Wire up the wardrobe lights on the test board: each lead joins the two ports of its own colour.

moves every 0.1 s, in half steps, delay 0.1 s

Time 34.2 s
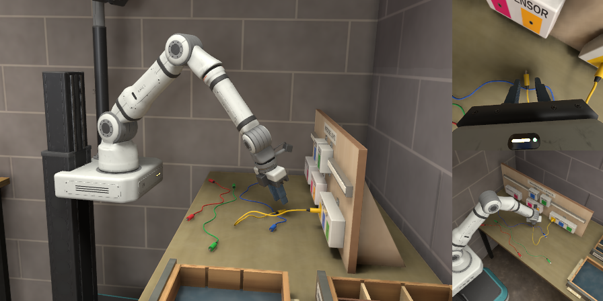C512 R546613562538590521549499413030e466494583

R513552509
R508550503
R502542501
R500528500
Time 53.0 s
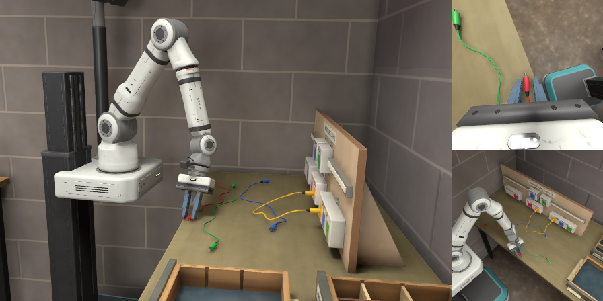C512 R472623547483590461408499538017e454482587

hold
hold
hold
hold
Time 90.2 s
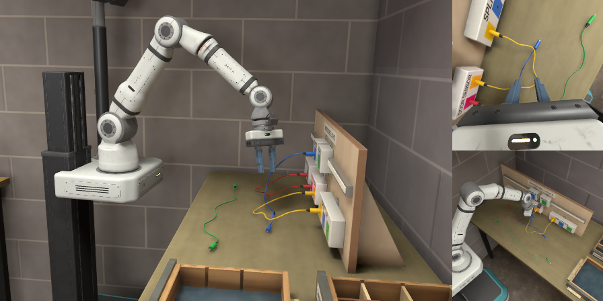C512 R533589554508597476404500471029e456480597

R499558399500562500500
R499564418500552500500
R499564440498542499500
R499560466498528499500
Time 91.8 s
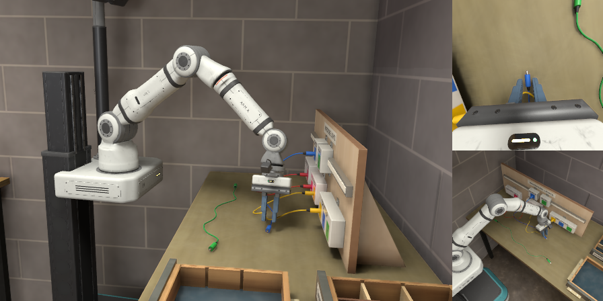C512 R532618528493597475404500527020e473504579

R500522500
R500510500
hold
hold
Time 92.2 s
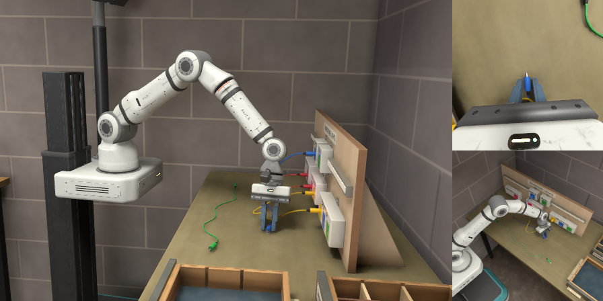C512 R532623528493597475404500527020e474506578

R500502500500500500480
R500500500
hold
hold
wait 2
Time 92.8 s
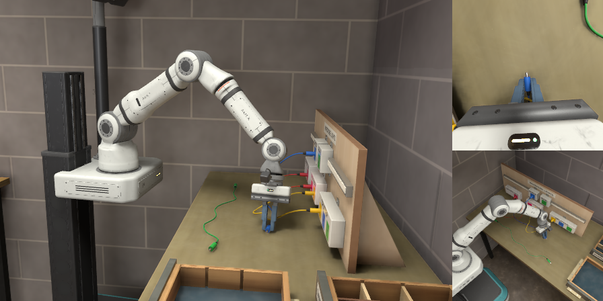C512 R532623528493597475404500527012e474506578

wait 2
R506482506500490500500
R511464512500476500500
R516442515500460500500
R519436515500448500500
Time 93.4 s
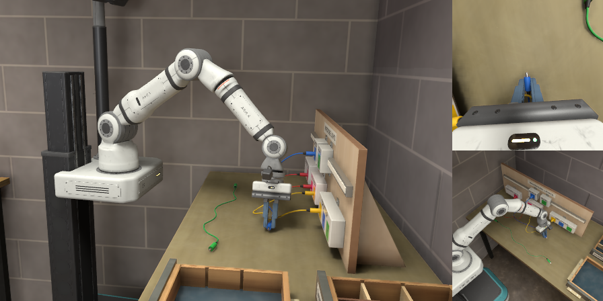C512 R533620529494597475402500520012e473504579

R522440503500442500500
R520454494500442500500
R518472483500448500500
R519482479500454500500
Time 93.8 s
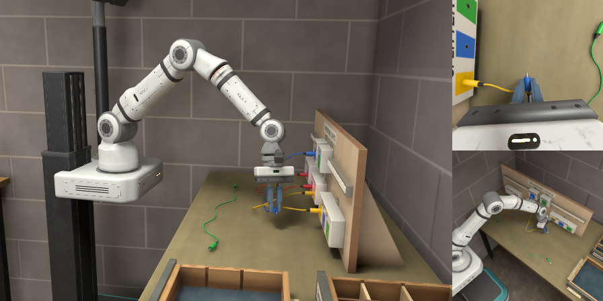C512 R537609530504597475402499483012e469497582

R521490475500450500500
R525490473500440500500
R529488471498436499500
R529488474498438499500
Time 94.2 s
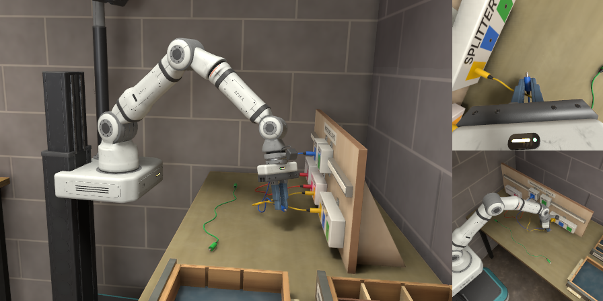C512 R542606525513597478414500449012e468498579

R528490480500446500500
R524494482500452500500
R528498480500450500500
R533502479498444499500
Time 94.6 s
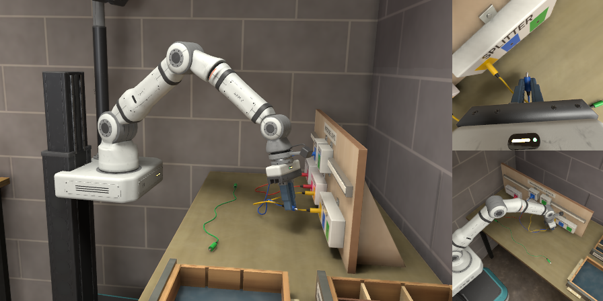C512 R547604521520597485440500420012e468501575

R538514475500440500500
R539522473500442500500
R534526477500454500500
R527524484498468499500
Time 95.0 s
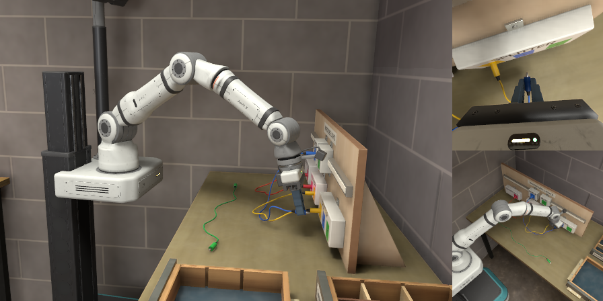C512 R554607516525597494475500403012e471510569

R512514493498484499500
R504504498
hold
hold
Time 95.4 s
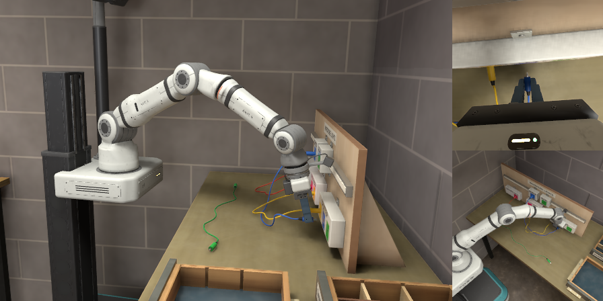C512 R558610514526597497490500401012e474516566

hold
R511500498
R521502497
R526504498501500503500
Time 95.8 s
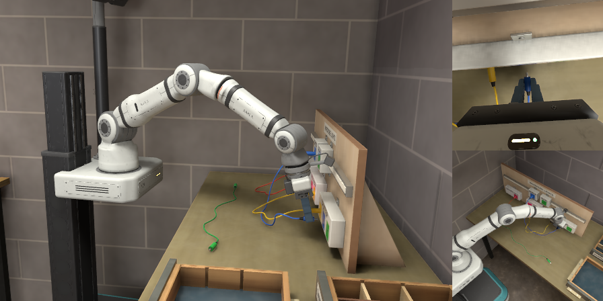C512 R559610514526597497489500401012e474516566

R521502497
R518498498500500500500
R516498498
R513500499
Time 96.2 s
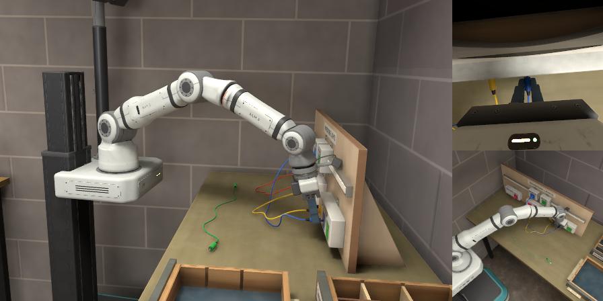C512 R563610514524597497489500401012e477522566

R513500499
hold
hold
R518500498499500494500
R528500497
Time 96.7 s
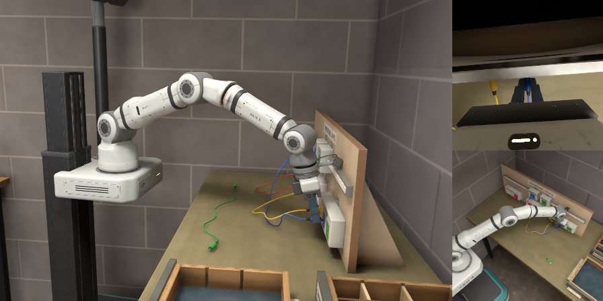C512 R564610514524597498490500401012e477523566

R537500495498500492500
R542500494
R539500495
hold
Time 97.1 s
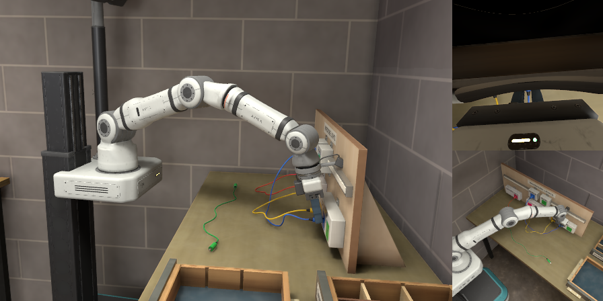C512 R565610513524597498490501401012e479526565

hold
R524498497
R514498497497500493500
R506498499498500496500
R497498501498500499500
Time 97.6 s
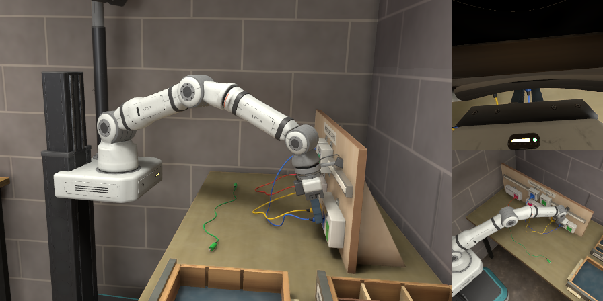C512 R565610513525597498490501401012e478525565

hold
R497498501
hold
hold
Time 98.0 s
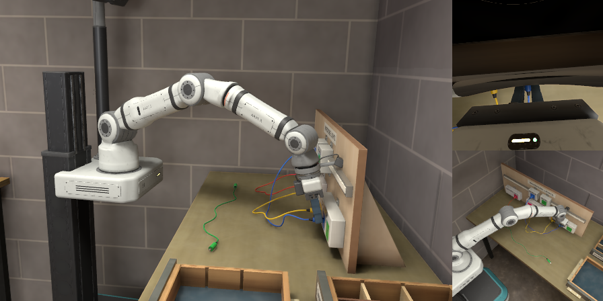C512 R565610513525597497490500401012e478523566

R497498501500500500514
R498498499
hold
hold
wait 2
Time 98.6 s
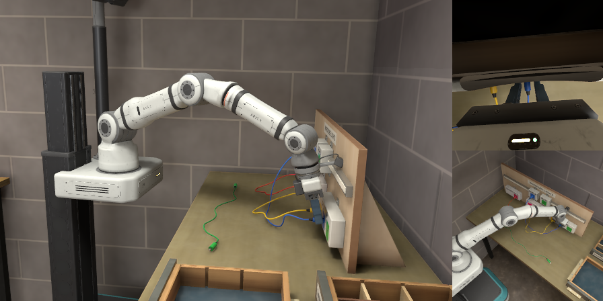C512 R565610513525597497490500401026e478524566

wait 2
R489478505500496500500
R478458512500490500500
R463440531499480497500
R450446554499470497500
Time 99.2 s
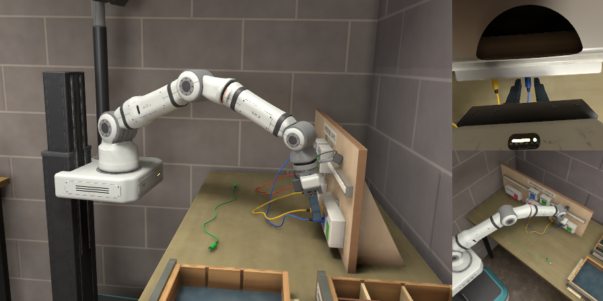C512 R563606514525597498493500400026e476519566

R443466582501462496500
R439490603501458496500
R439512618501456496500
R440520623502454497500
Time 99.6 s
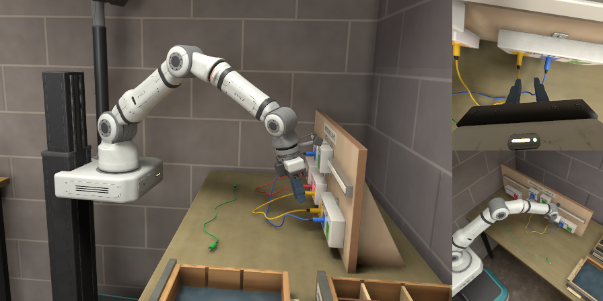C512 R552599529528596505517500401026e467501574

R441524626502454497500
R442522627502454497500
R443518630502454497500
R445512631504454498503
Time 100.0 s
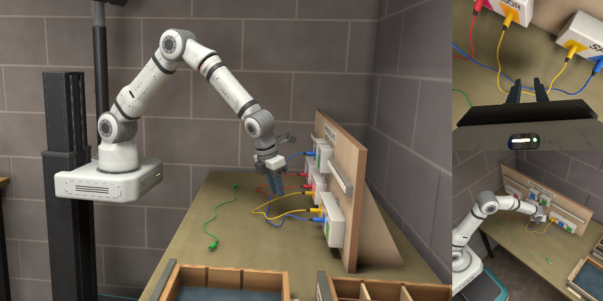C512 R540603553528595514547499412026e461489583

R446508632504454498500
R449504632504454498500
R452498634505452496500
R454494635507452497500
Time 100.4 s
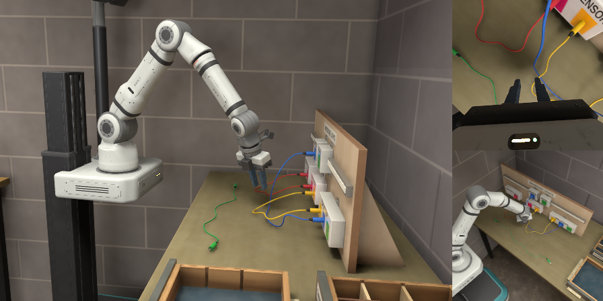C512 R528605580524594524572499430029e456482593

R456490636506454499500
R457488634506454499500
R458488633506454499500
R460492627506456499500
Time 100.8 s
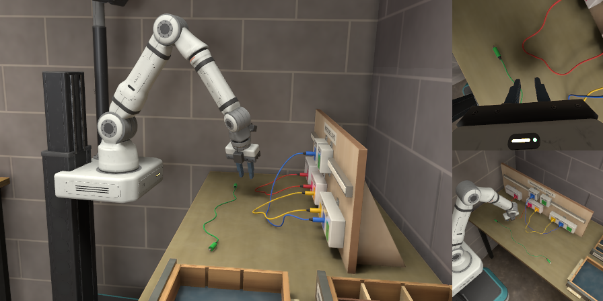C512 R519604606516593534590500457029e453477603

R465508611506460499500
R472524589506464499500
R485538555504474501500
R494538527504484501500
